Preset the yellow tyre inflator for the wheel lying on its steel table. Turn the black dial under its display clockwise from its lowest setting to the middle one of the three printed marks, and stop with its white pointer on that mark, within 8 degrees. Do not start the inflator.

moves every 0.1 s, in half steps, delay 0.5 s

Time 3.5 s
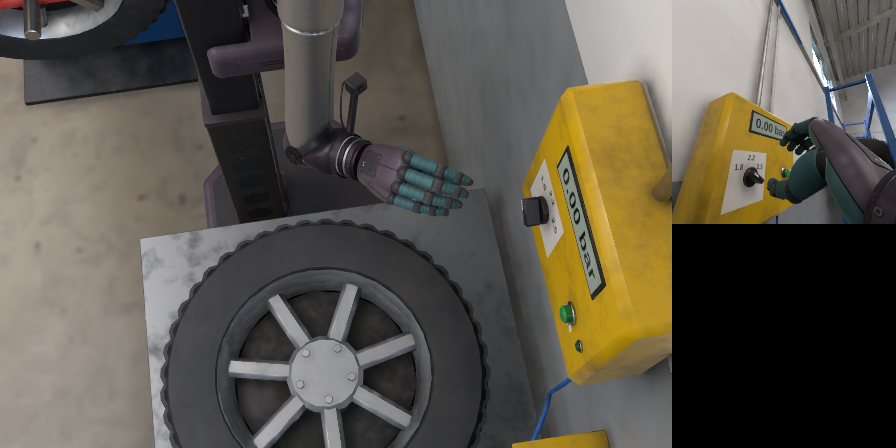C569 R539779371595517474503412452051t515514624i521580625m504580625r488581622l473583609e492710422

hold
hold
hold
hold
R500498504
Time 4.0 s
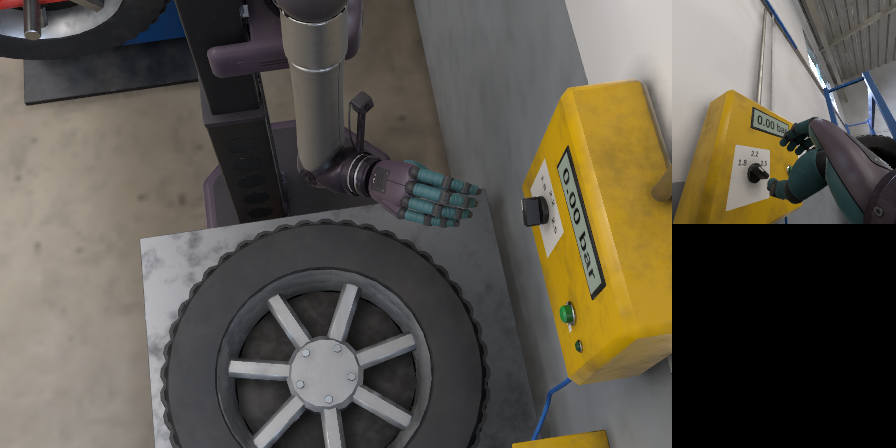C569 R542783370597511478499412452051t515514624i521580625m504580625r488581622l473583609e492718412

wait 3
R504498500t500501500i500499500m500499500r500499500
R523504494t500505500i500495500m500495500r500495500l500496500
R546508487
R570514481500502500500t500505500i500495500m500495500r500495500
R583514478t500504500i500495500m500495500r500495500l500496500
R582512478t500504500i500495500m500495500r500495500
R573510484i500495500m500495500r500495500l500496500
R555506488t500504500i500495500m500495500r500495500l500496500
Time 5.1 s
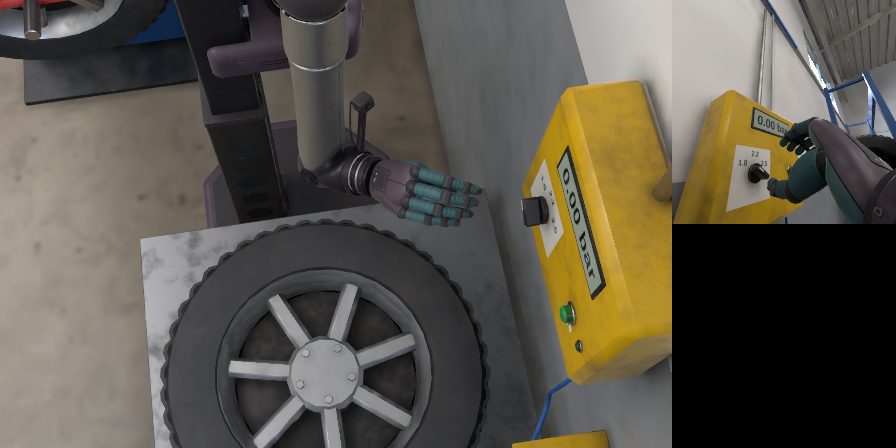C569 R543783369597511478499412452046t515516624i521577625m504577625r488578622l473581609e493719412

R538504494t500504500i500495500m500495500r500495500l500496500
R523502498t500504500i500495500m500495500r500495500l500496500
Rt500504500i500495500m500495500r500495500l500496500
Rt500504500i500494500m500495500r500495500l500495500
Rt500504500i500494500m500495500r500495500l500495500
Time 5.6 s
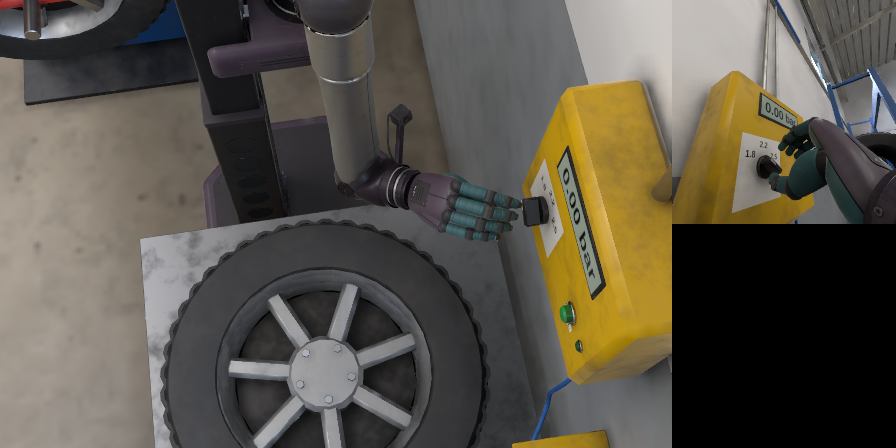C569 R557785365597511477498412452034t515521624i521570625m504570625r488571622l473576609e498722410

R499498503t500504500i500494500m500495500r500495500l500495500
Rt500505500i500494500m500495500r500494500l500495500
Rt499505500i500494500m500495500r500494500l500494500
Rt499505500i500499499m500495500r500494500l500494500
Rt500505500i500500499m500500499r500494500l500494500
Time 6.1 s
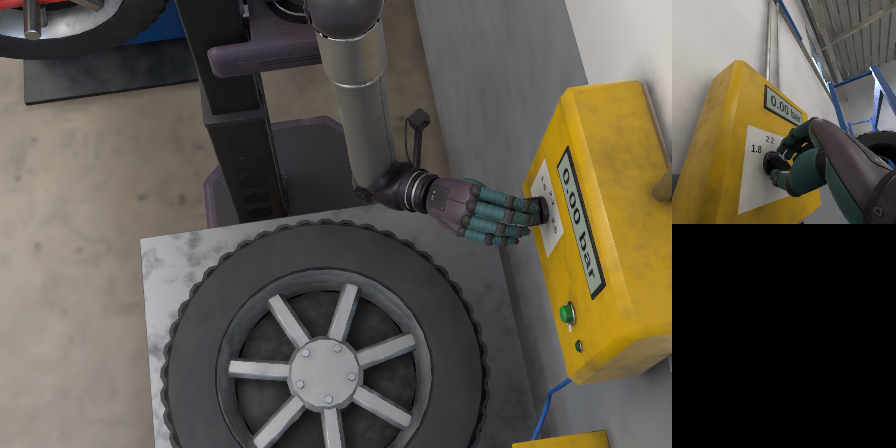C569 R562786364597511477498412452019t515527624i521562626m504562625r488563622l473568609e500723409

Rt500501500i500496499m500498499r500494500l500491500
Rt502516494i499487496m500494497r500497498l500492500
R501500502502500499500t503530486i498479492m501489495r501494497
R501500502509500501500t505539479i498475488m501487494r501493497
R499498503518500502500t505539478i499474487m501487493r501496498
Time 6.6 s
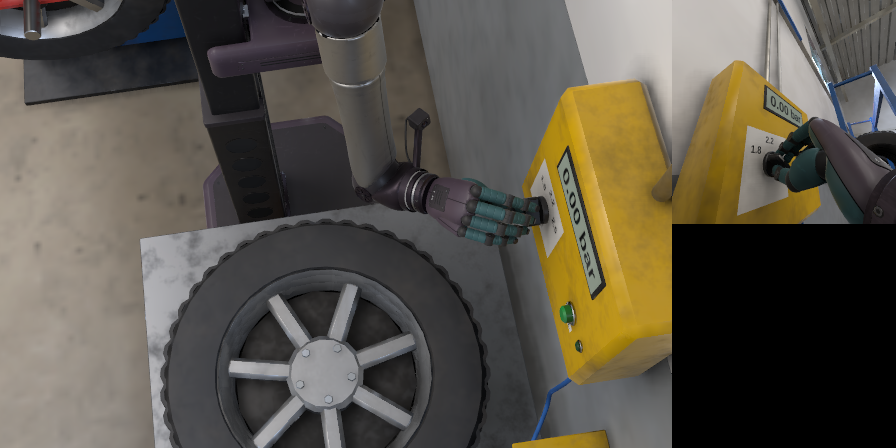C569 R562786364597511477498412452009t515533625i521557626m504557626r487555622l472560610e500723409

R499496503529500504500i502473487m500486494r501496498l500499500
R501494502538500505500m500486493r501498500
R501494502544500505500r500501501
R501494502545500507500
R500494500547500506500
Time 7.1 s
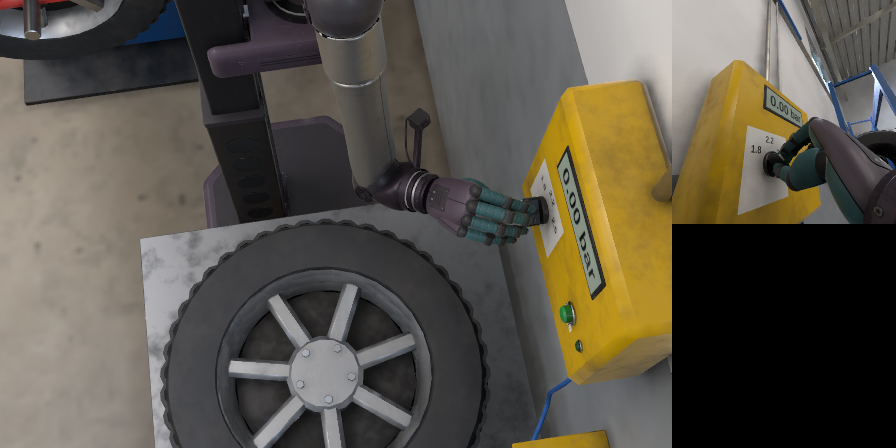C569 R562786364597511477498413451005t515536624i517556626m504556625r487551621l472551610e500723410

R500494500545500507500
R500494500547500506500
R500494500545500507500
R500494500547500506500
R502494499545500507500
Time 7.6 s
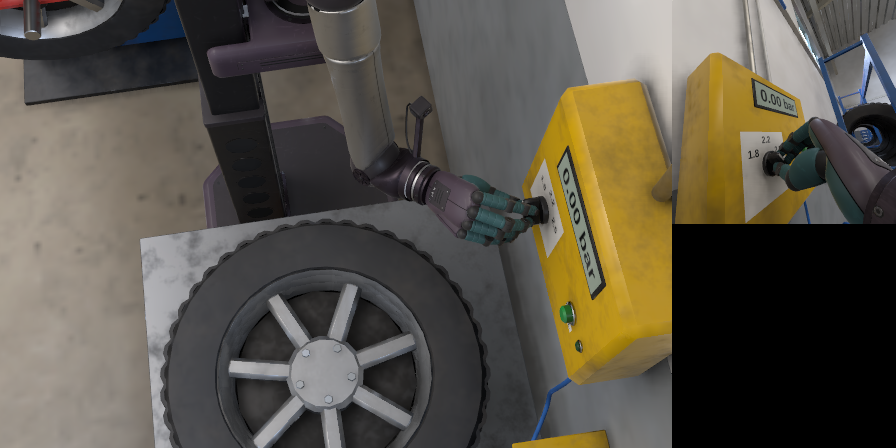C569 R562786363596520481501429429004t516537624i520556626m502556626r488547620l472550610e497714418

R502494499545500507500t503538479i499472486m503485492e477468549
R502494499545500507500
R502494499547500506500
R502494499545500507500
R502496499538500505500
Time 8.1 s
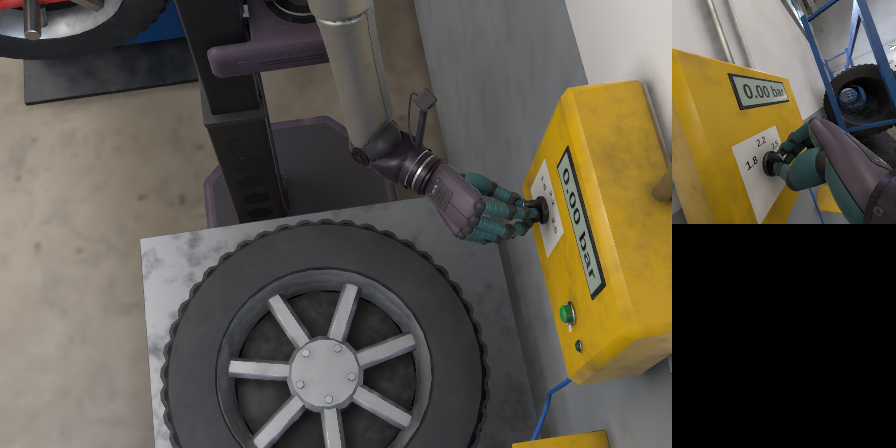C569 R562786363595528488503453412004t516537624i520556626m502556626r488547620l472550610e495708426

R502496499531500503500
hold
hold
R501496502
hold
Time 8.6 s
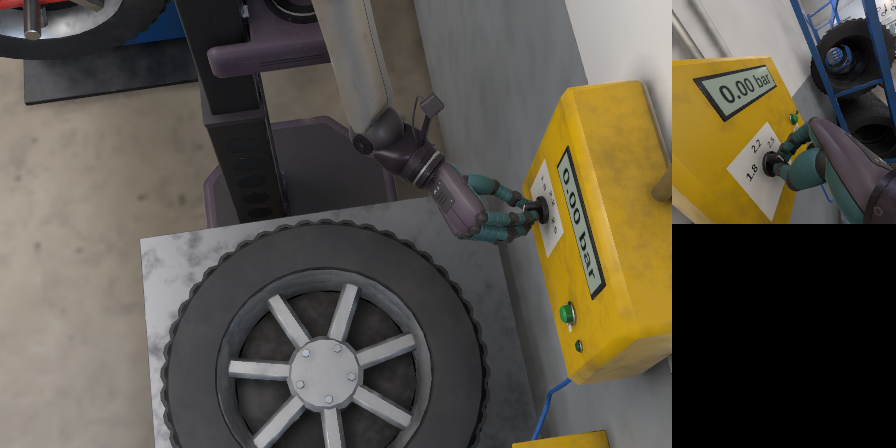C569 R562786363594535499505486401005t515536624i520555626m507556626r488549621l472550610e491702436

R501496502500500500500
hold
hold
Rt503530486i499480491m498487493r500501501
Rt501511496i500493497m499496498
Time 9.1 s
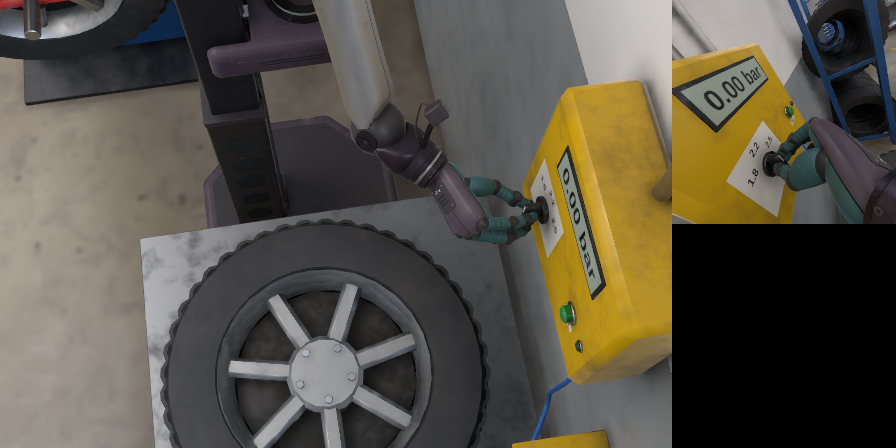C569 R562786363593536503504497400005t515536624i520555626m507556626r488549620l472550610e490701437

Rt500499500i500501500m500501500r500501500l500501500
Rt500497500i499503500m501503500r500504500l500504500
Rt500496500i499505500m501505500r500505500l500505500
Rt500485500i500516500m500518500r500522501l500523500
Rt500474500i500526499m499521500r498540500l500527501
Rt500467500i500533499m500530500r499549499l499534498
Rt501471500i500535498m498529500r501536499l498531494
Rt500478498r501521500l500520494
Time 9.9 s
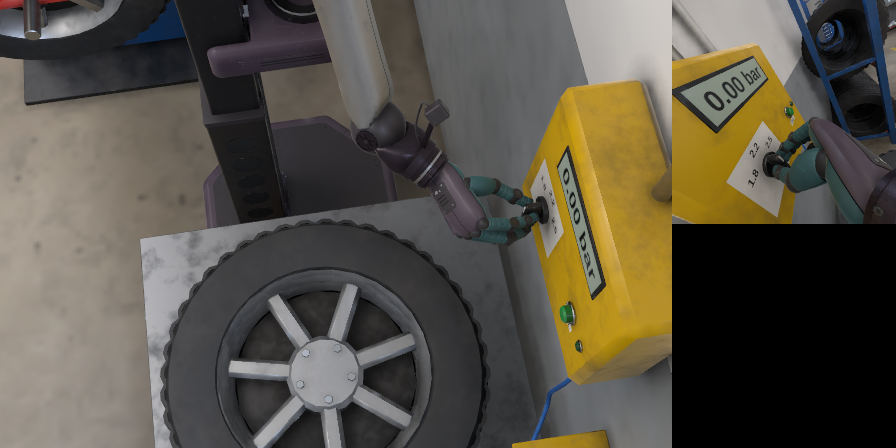C569 R562785363593536503504497400010t515533624i520557626m507559626r488550620l472552610e490701438

Ri501512498m497515499r501507501l502512494
Rr500502501l502506497
hold
hold
hold
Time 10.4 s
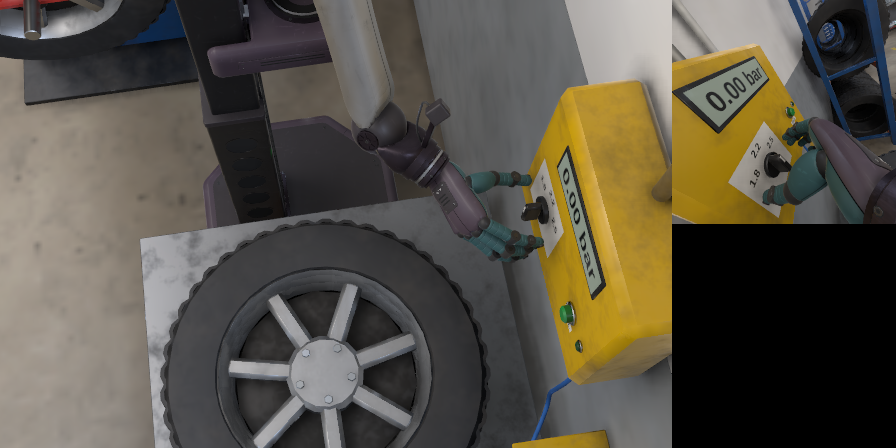C569 R563785363593536503505497400088t515495625i520600626m506596627r487602620l470596607e490701438

hold
hold
hold
hold
hold
R498498501
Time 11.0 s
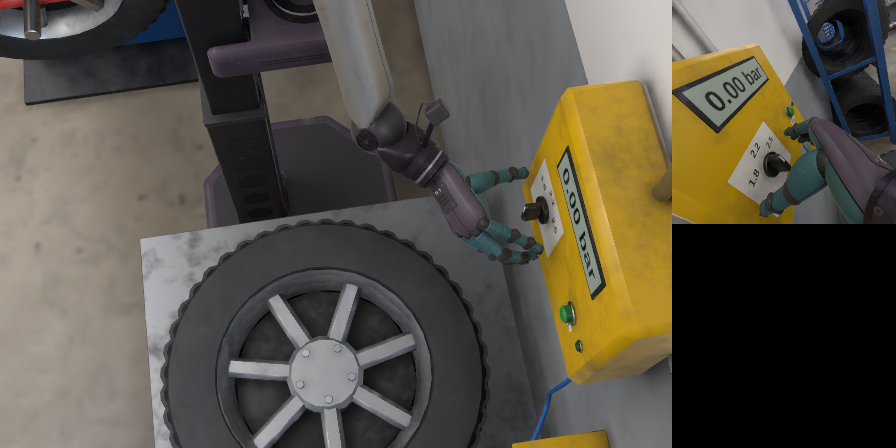C569 R562785363593536503504497400096t515488623i521604625m504606626r488607621l472604602e490701438

R490496502
R477490500
R458484501
R440476499
R420468497
R405462497
R394458496e484484544
R393458499e494486541
R408464500e497490533
R427472499
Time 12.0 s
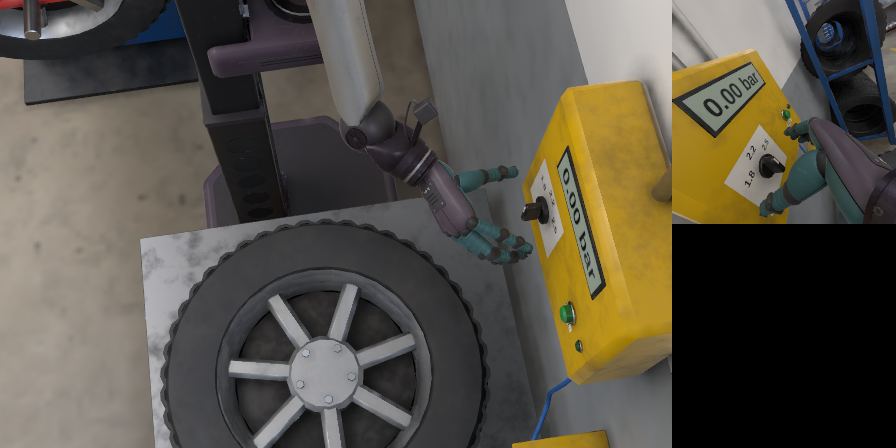C569 R557783363593536503504497400096t515488623i521604625m504606626r488607621l472604602e488700440

R453482500
hold
hold
R498498501
hold
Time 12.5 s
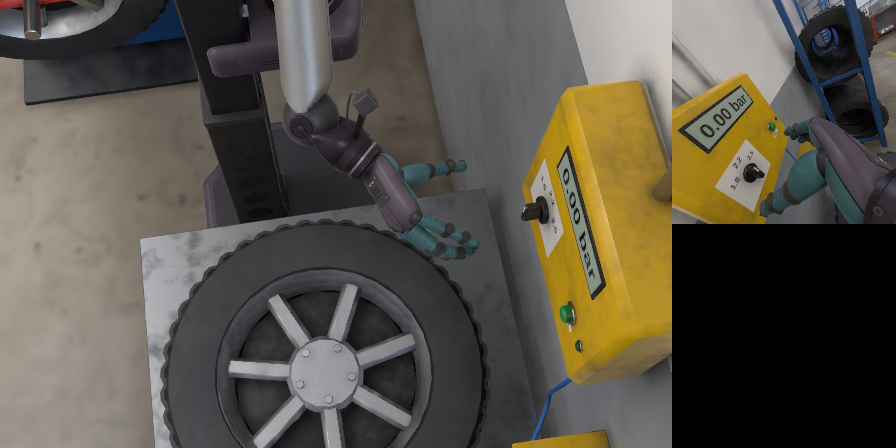C569 R538776362593536503504497400096t515488623i521604625m504606626r488607621l472604602e485697448

hold
hold
hold
hold
hold
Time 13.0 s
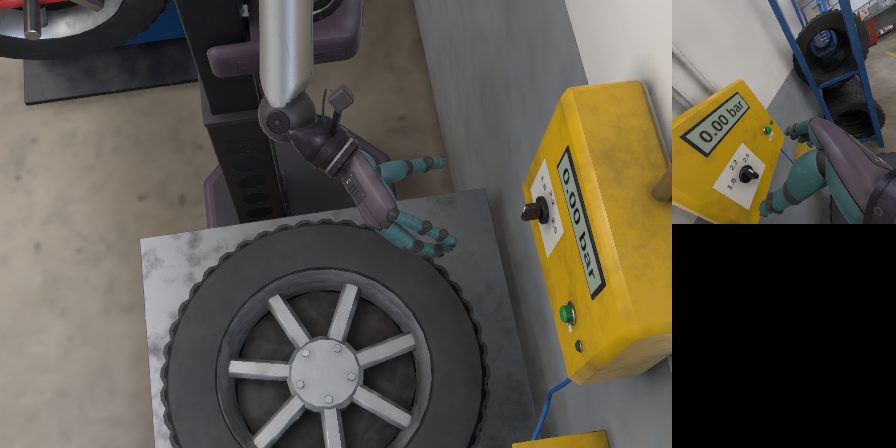C569 R532773362593536503504497400096t515488623i521604625m504606626r488607621l472604602e484696450

hold
hold
hold
hold
hold
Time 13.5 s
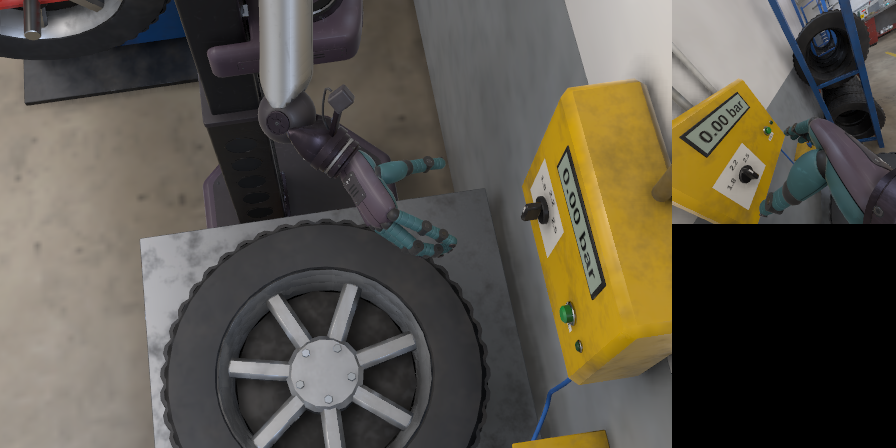C569 R532773362593536503504497400096t515488623i521604625m504606626r488607621l472604602e484696450

hold
hold
hold
hold
hold
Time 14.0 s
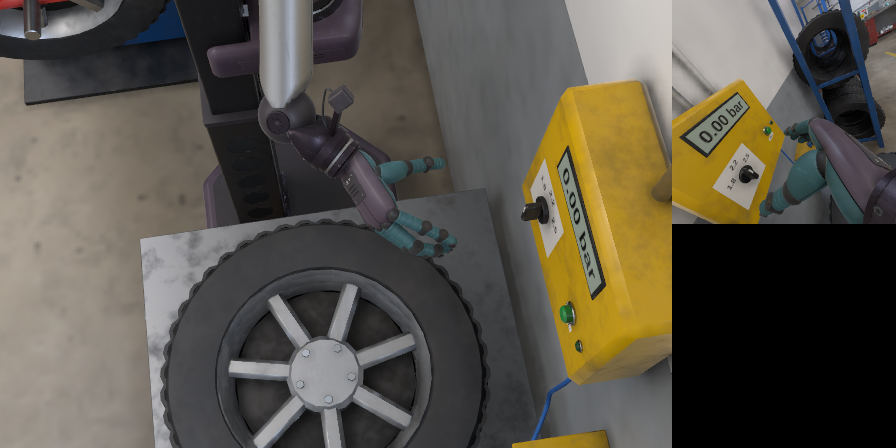C569 R532773362593536503504497400096t515488623i521604625m504606626r488607621l472604602e484696450

done
